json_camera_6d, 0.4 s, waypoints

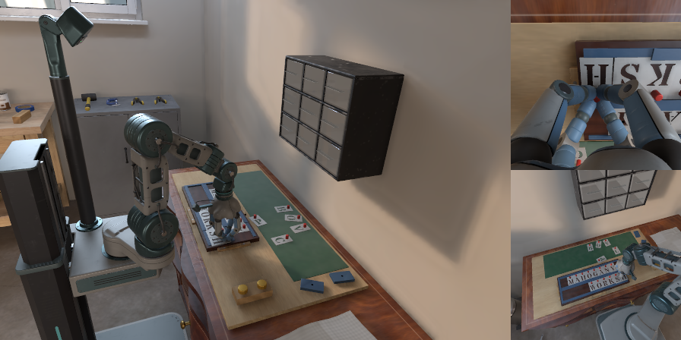R -106 230 1189, -1 89 45, 40 -41 82, 7, tips 0 -12 157, 13 0 158, 0 14 157, -12 0 158. Base. Camera 775, 4 -90 -43
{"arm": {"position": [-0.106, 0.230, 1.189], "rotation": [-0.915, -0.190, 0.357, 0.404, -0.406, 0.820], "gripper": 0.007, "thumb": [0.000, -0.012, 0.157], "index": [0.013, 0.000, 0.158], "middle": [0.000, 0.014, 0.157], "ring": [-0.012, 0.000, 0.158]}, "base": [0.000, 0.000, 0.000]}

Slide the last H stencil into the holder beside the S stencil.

{"arm": {"position": [-0.110, 0.228, 1.201], "rotation": [-0.913, -0.220, 0.343, 0.404, -0.374, 0.835], "gripper": 0.000, "thumb": [0.000, -0.004, 0.154], "index": [0.001, 0.000, 0.151], "middle": [0.000, 0.004, 0.151], "ring": [0.001, 0.000, 0.151]}, "base": [0.000, 0.000, 0.000]}
